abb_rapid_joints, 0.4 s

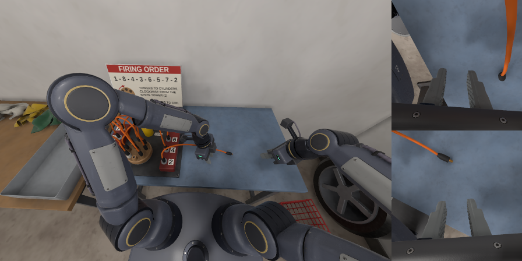R joints -22 -24 -28 130 -20 52 -31, 305 -276 220, 34 21 -92, 52 -85 -1, 28. L joints -27 34 11 115 -9 40 117, 322 -51 122, -10 -28 -95, 95 -31 -1, 28. Torso joints 495. Base. Head 3 53. Camera 46 2 701, 60 3 -80, 5 -100 0
T_ROB_R: MoveAbsJ [-22.1,-23.9,-28.0,130.2,-19.8,51.9,-30.9], vmax, fine, tool0;
T_ROB_R: g_MoveTo 28.3;
T_ROB_L: MoveAbsJ [-27.1,33.6,11.3,114.6,-8.6,39.6,117.0], vmax, fine, tool0;
T_ROB_L: g_MoveTo 28.2;
Set_torso [494.8];
Set_base [0.0,0.0,0.0];
Set_head [2.8,52.8];

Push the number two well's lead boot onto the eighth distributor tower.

T_ROB_R: MoveAbsJ [-16.5,-30.2,-37.8,120.3,-26.2,67.4,-43.1], vmax, fine, tool0;
T_ROB_L: MoveAbsJ [-32.0,48.7,6.0,100.1,-4.4,29.7,129.0], vmax, fine, tool0;
Set_base [0.1,0.0,0.0];
